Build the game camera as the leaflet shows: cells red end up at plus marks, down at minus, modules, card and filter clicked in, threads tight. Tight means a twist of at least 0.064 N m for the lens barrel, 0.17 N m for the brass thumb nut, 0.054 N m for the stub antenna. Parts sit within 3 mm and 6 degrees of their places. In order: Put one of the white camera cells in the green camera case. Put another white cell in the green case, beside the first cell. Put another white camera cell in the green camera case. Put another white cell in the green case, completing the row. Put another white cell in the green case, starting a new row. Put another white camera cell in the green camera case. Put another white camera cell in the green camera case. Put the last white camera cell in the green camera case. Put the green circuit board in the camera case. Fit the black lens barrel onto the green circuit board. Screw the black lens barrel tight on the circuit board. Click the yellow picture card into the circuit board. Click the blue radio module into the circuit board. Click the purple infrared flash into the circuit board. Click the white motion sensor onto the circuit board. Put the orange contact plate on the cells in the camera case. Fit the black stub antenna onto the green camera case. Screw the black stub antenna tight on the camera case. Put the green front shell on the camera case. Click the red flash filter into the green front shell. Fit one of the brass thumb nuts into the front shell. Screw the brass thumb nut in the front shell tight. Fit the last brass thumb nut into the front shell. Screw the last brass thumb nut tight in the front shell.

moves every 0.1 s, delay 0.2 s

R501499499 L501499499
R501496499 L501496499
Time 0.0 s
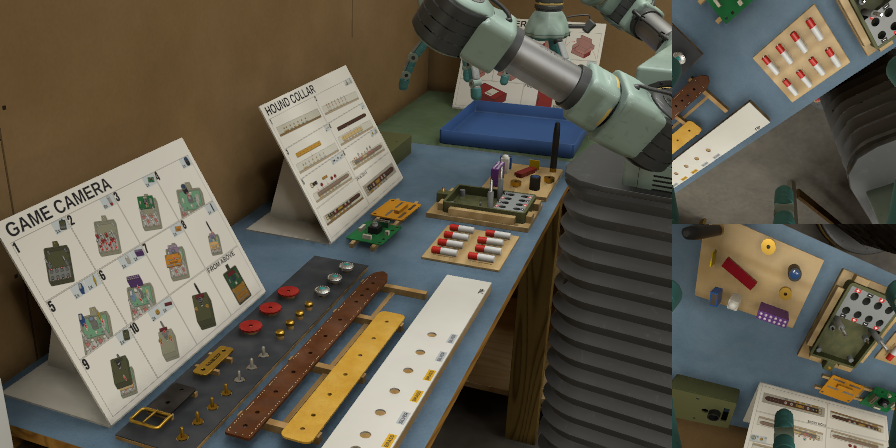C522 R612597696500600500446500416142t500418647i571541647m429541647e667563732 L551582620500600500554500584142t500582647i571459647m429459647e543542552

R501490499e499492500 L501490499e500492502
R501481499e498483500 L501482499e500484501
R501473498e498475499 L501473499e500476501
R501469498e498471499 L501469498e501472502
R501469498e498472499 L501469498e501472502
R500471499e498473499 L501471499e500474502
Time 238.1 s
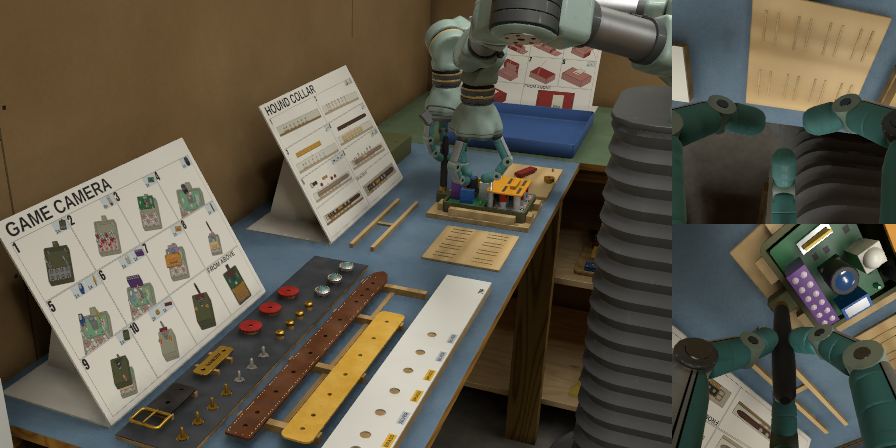C522 R558632672503600498499498400010t500487646i511506646m489507646e613558712 L562624606501600500473500596029t500523633i520489633m481489633e567537542

R502500501501554500500
R502500501501554500500i483490489m514488491
R502500501501553499500
R503500501501547499500
R502500501500530499500
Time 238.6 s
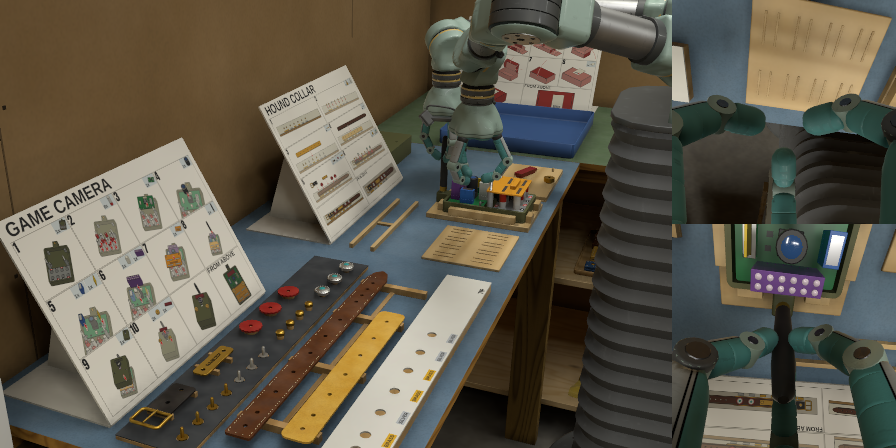C522 R558632672502600499421501439010t500487646i511506646m489507646e613561713 L562624606501600500473500596029t500523633i520489633m481489633e567537542

R502500502500515500500
hold
hold
hold
R502499501500500500500
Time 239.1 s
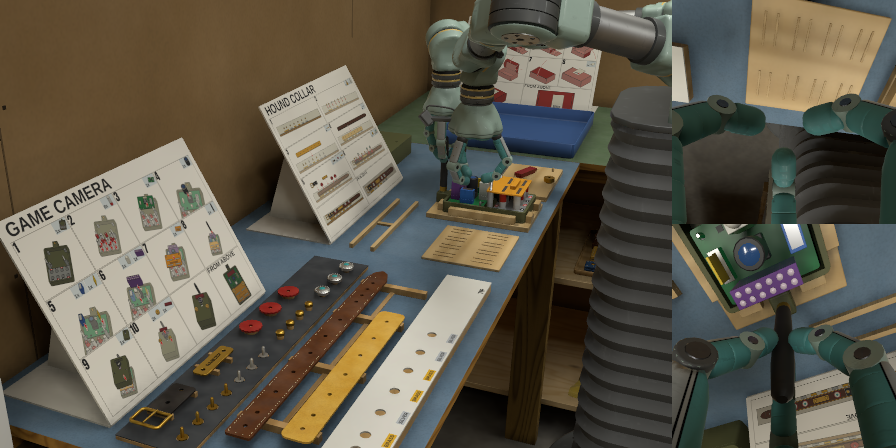C522 R558632672502600498402502478010t500486646i511506646m488506646e614571714 L562624606501600500473500596029t500523633i520489633m481489633e567537542

hold
hold
hold
R502499501500498500500t500510495i488492493m510492494
R502500501500497500500t500503498i496498498m503498498
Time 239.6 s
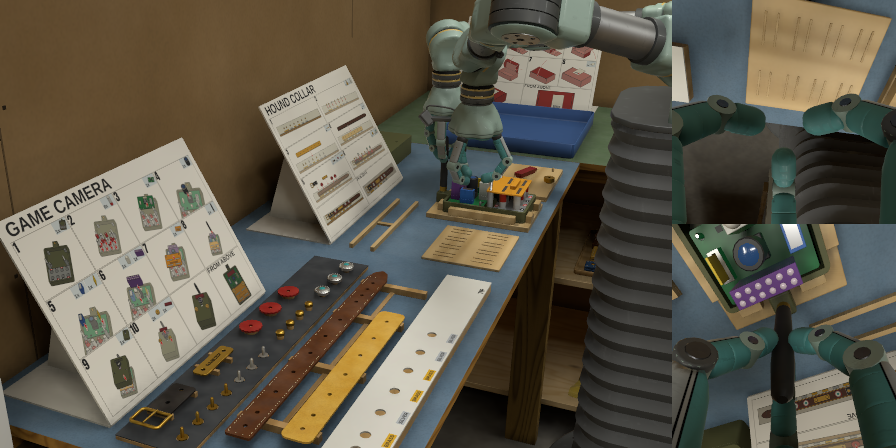C522 R558632672502600498402501479010t500486646i511506646m488506646e614572714 L562624606501600500473500596029t500523633i520489633m481489633e567537542

R503499501501491501500t500499500i501500500m499500500
R503499501501484502500t500498500i502501500m498501500
R502498501501465502500t500497500i503501500m497501500
R502498501500447501500t500496500i503501500m497502500
R502497500500434500500t500498500i502501499
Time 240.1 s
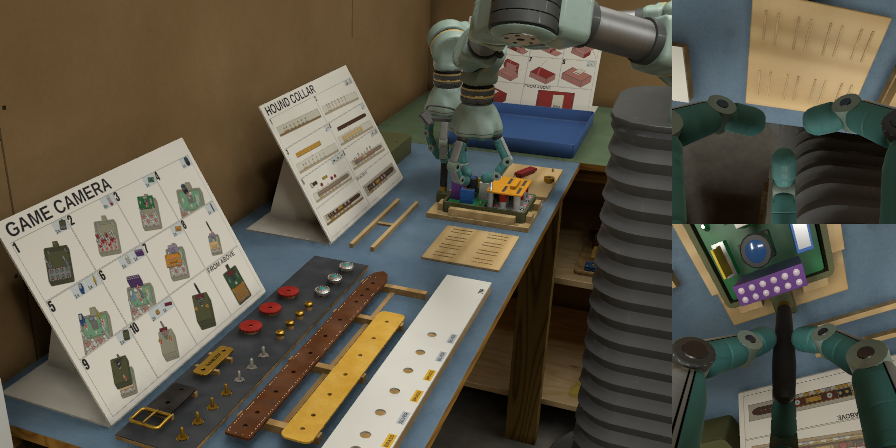C522 R558632672501600500406500467015t500485646i513508647m487508646e614571714 L562624606501600500473500596029t500523633i520489633m481489633e567537542

R502497500500430500500t500499500
R502497499500429500500t500499500i503502500m499501500
R501498500500429500500m499501500
R501498500500429500500t500498501
R501498501500429500500m499501501
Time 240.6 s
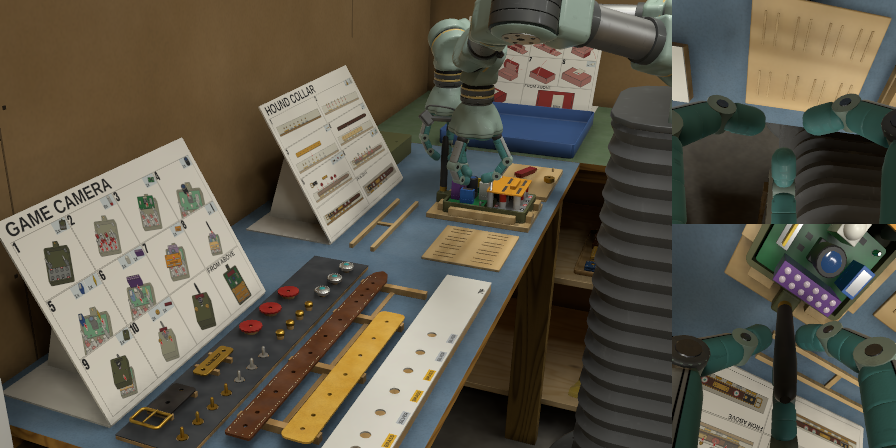C522 R558632672501600500477500403021t500481646i516510646m484509646e614565714 L562624606501600500473500596029t500523633i520489633m481489633e567537542

R502499501500429500500
R502499501500429500500
R502499500499429500500
R502498500499429500500
R502498500500429500500
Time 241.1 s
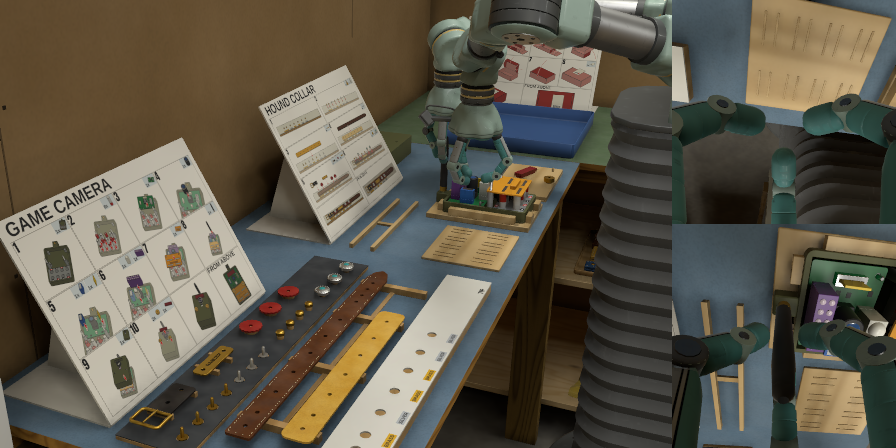C522 R558632672500600501575500434025t500480647i518510647m483511647e613560713 L562624606501600500473500596029t500523633i520489633m481489633e567537542

R502498500500429500500
R501499501500429500500
R501499501500429500500
R502499501499429500500
R502498500499429500500
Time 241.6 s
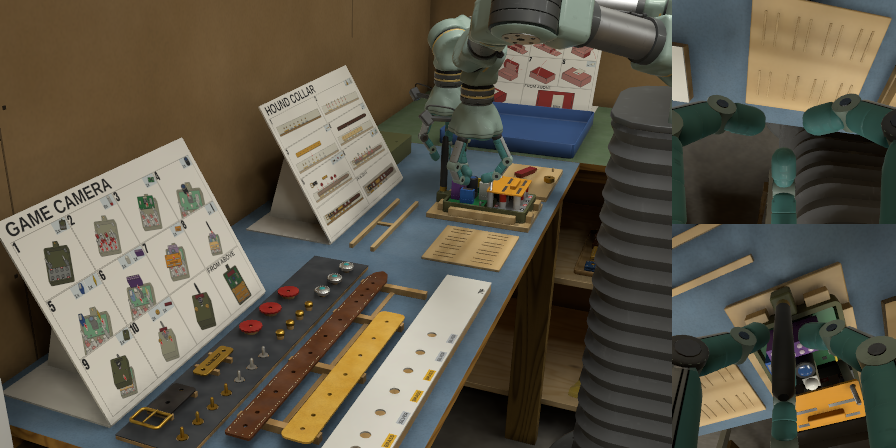C522 R558632672500600501593500535025t500480647i518510647m483511647e613556712 L562624606501600500473500596029t500523633i520489633m481489633e567537542

R502498500499429500500
R502499500500429501500
R501499501500429501500
R502499501500429500500
R501498501500429500500
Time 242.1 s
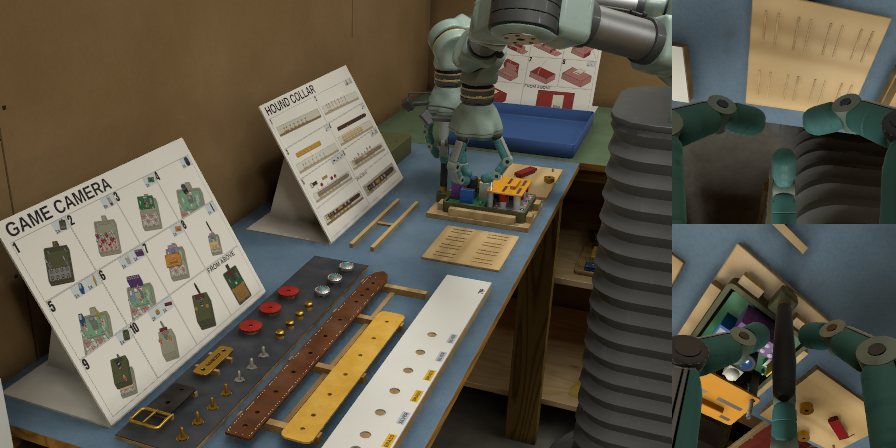C522 R558632672500600500512500599025t500480647i518510647m483511647e613553712 L562624606501600500473500596029t500523633i520489633m481489633e567537542

R502499501500430500500
R502498500500430500500
R502499500500429500500
R502498500500429500500
R501499501500432500500t500505500i497498500m504497500
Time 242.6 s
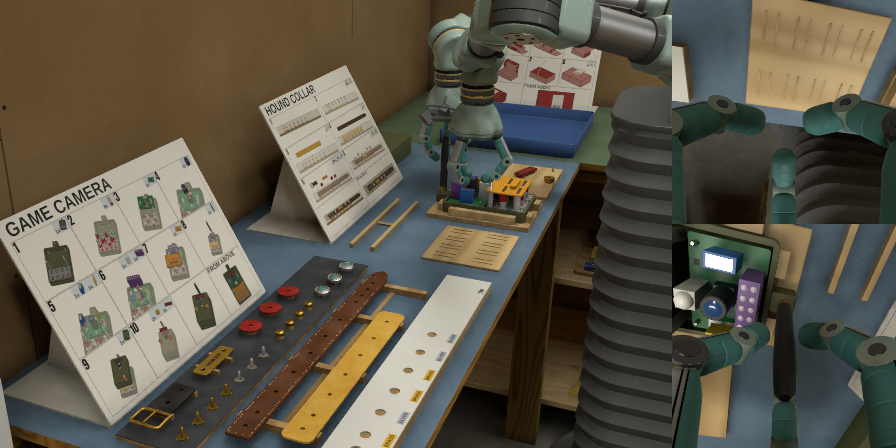C522 R558632672500600500419500558025t500480647i518510647m483511647e613550711 L562624606501600500473500596029t500523633i520489633m481489633e567537542

R501498501500449500500i496497500m505497500
R502498501500469501500t500505500m505497500
R503498501500487501500t500505500i496497500m505497500
Rt500505500i495498500m505497500
Rt500506500i499500500m501499499
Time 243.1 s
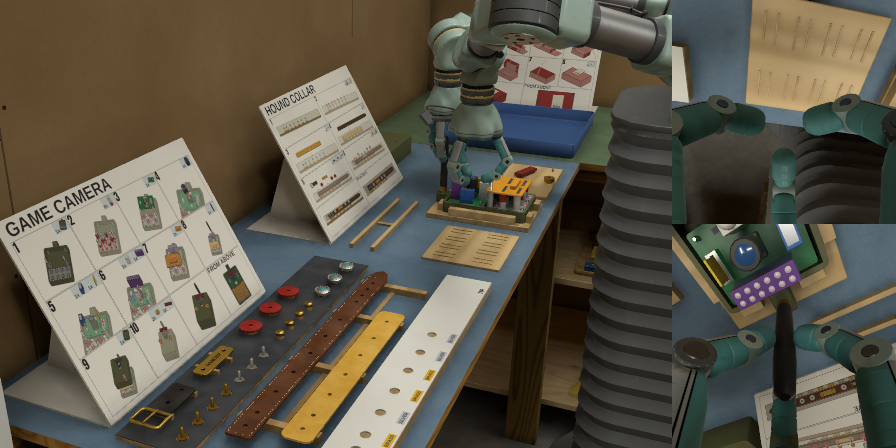C522 R558632672500600500402500483015t500485647i514508647m487508647e613549710 L562624606501600500473500596029t500523633i520489633m481489633e567537542

R502499500500500500500t500505497i493496496m508495495
Rt500510494i486491491m515491490
Rt500514491i480488487m521487486
Rm520488487
hold
Rm519490488
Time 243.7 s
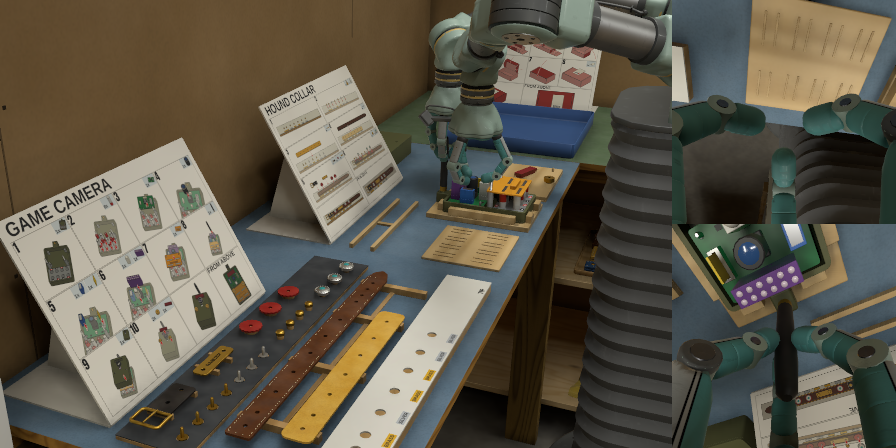C522 R558632672499600500402499481010t500488646i512507646m489506646e613549711 L562624606501600500473500596029t500523633i520489633m481489633e567537542

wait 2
Rt500507497i490494495m510495495
Rt500499500i499500500m500499500e498499496
R502498500500499500500t500498500i501501500m499501500e498485489
Rt500497500i502501500m498501500e498484488
Rt500497499i503502499m497502499
R502499501t500495500i505502500m495503500
Rt500495500i504502500m496503500
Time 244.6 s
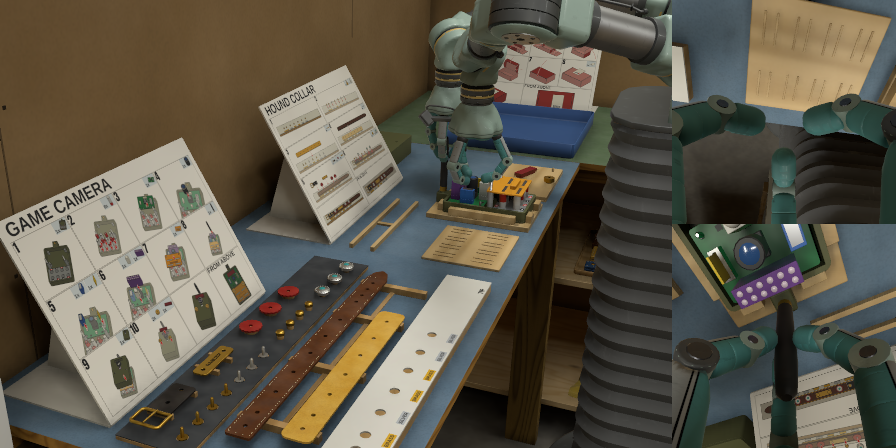C522 R558631672499600500402499480015t500486647i514508647m487508647e613545708 L562624606501600500473500596029t500523633i520489633m481489633e567537542

Ri502501500m497502500
hold
Rt500504500i496498500m504497500
hold
Rt500505500
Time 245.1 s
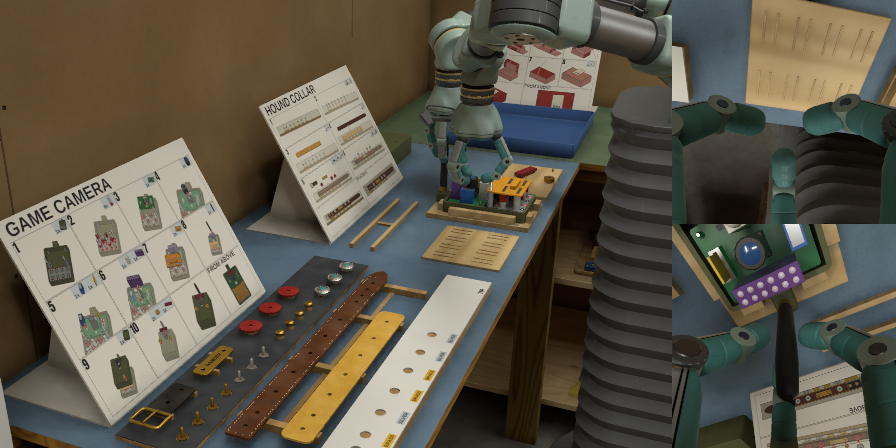C522 R558632672499600500402499480025t500480646i518510646m482510647e613544708 L562624606501600500473500596029t500523633i520489633m481489633e567537542

Rt500505500i496498500m505497500
Rt500504500i496498500m505497500
Rt500505500i496497500m505497500
Rt500502499i496498498m505498498
Rt500507496i489494494m512494493
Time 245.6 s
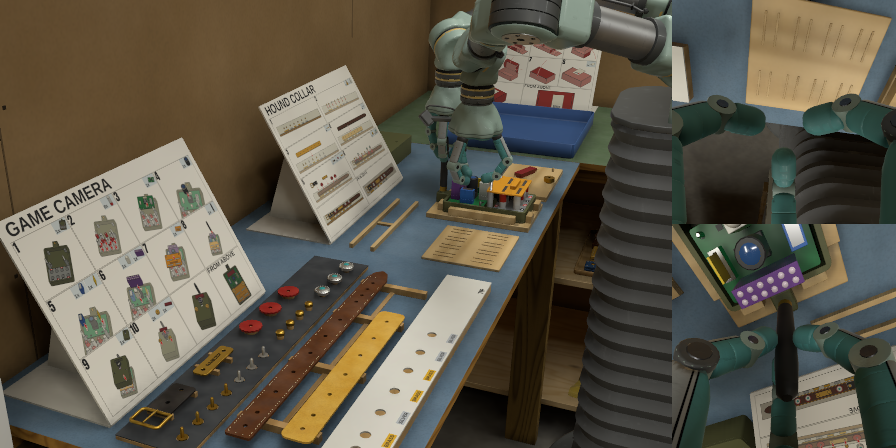C522 R558632672499600500402499480014t500486647i514508647m487507648e613544708 L562624606501600500473500596029t500523633i520489633m481489633e567537542

Rt500513493i482490489m518490488
Rt500514492i481489487m520489486
hold
Ri481490488m519490487
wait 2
R501498500500504501500
R501499499500512501500
R501499499500524501500
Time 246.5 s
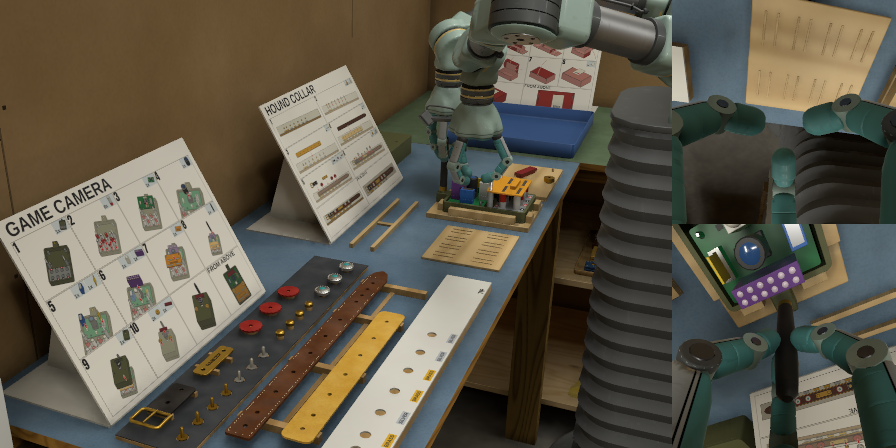C522 R558632672499600500402499480010t500488646i513507646m488506647e613544708 L562624606501600500473500596029t500523633i520489633m481489633e567537542

R501500499500537500500
R501501500500547500500
R501501500499552500500
R501501500499553500500
R501501500499554500500
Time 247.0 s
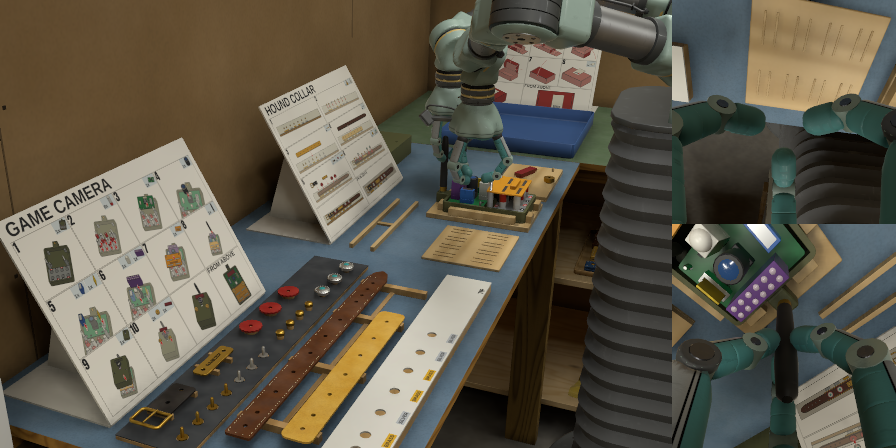C522 R558632672499600501402499520010t500488646i512507646m488506646e613544707 L562624606501600500473500596029t500523633i520489633m481489633e567537542

R501500501500554500500
R501500501500554500500
R501500501500554500500
R501500501500554500500
R501500501500554500500
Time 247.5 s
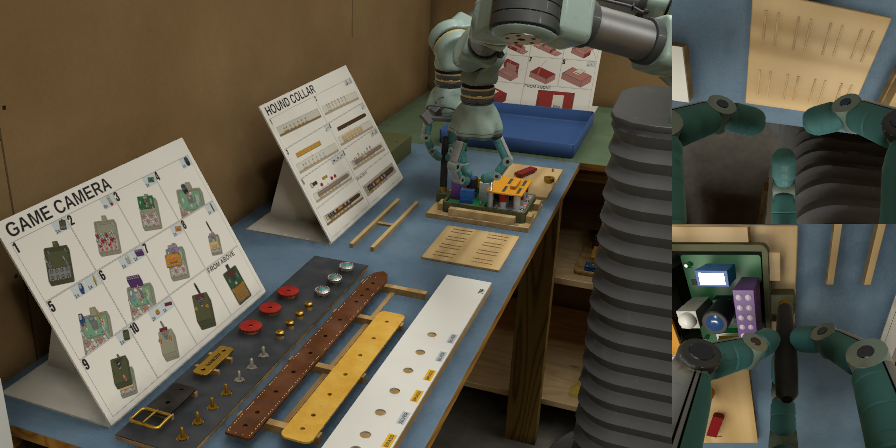C522 R558632672500600501447499585010t500488646i512506646m488506646e612544707 L562624606501600500473500596029t500523633i520489633m481489633e567537542

R501500501500553500500
R501500501500553501500
R501500501500554501500
R502500501500554500500
R502500502499554500500
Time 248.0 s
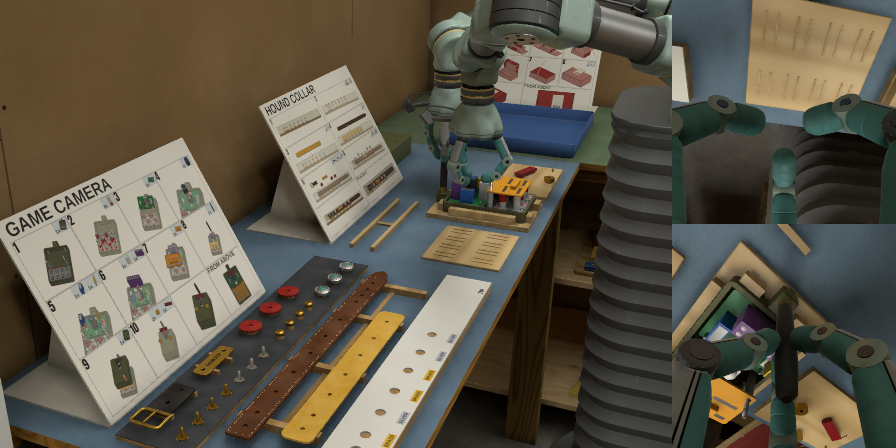C522 R558632671500600501526499597010t500488646i512507646m488506646e612545707 L562624606501600500473500596029t500523633i520489633m481489633e567537542

R502500502499554500500
R502500501500554500500
R502500501500554500500
R502500501500554500500
R502499501500553500500i481492488m519491488
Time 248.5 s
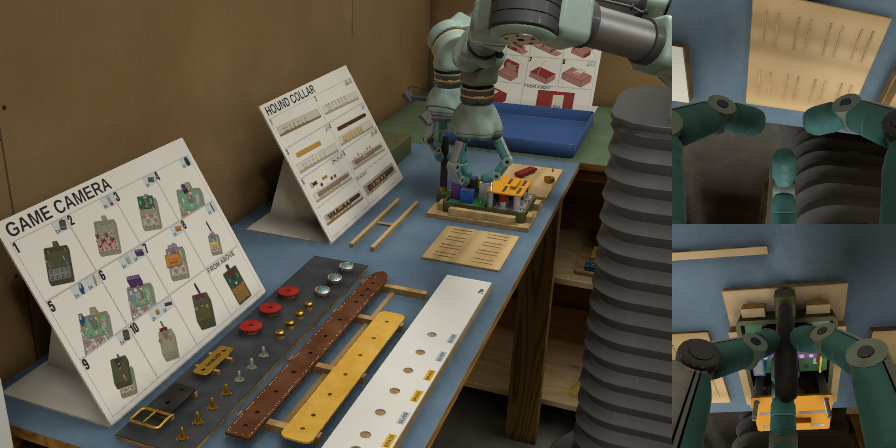C522 R558632671500600500589500546010t500488646i513506646m488506646e612545707 L562624606501600500473500596029t500523633i520489633m481489633e567537542

R503500501500553500500
R503500501500554500500
R503500501499554500500
R503500500499554500500
R503500500499553500500
